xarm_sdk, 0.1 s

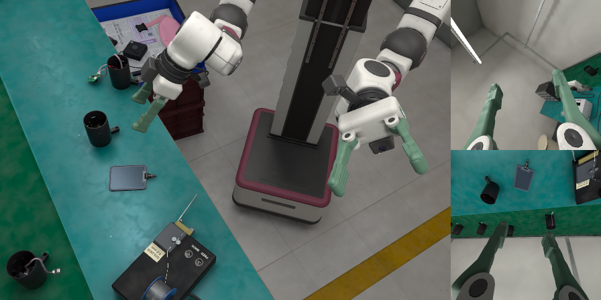R 561 -368 287, 27 -47 -84, 92 37 8, 64. L 733 37 510, 98 3 21, 16 -74 -65, 92. Camera 1068 -109 976, -56 -9 -83, -25 97 6
right.set_servo_cartesian([560.7, -368.0, 286.9, 174.4, 32.3, 109.1])
right.set_gripper_position(544)
left.set_servo_cartesian([733.2, 37.1, 510.2, -72.3, -46.6, -101.4])
left.set_gripper_position(782)

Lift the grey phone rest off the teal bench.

right.set_servo_cartesian([560.9, -368.1, 282.7, 174.4, 32.3, 109.1])
left.set_servo_cartesian([733.4, 37.0, 506.0, -72.3, -46.6, -101.4])
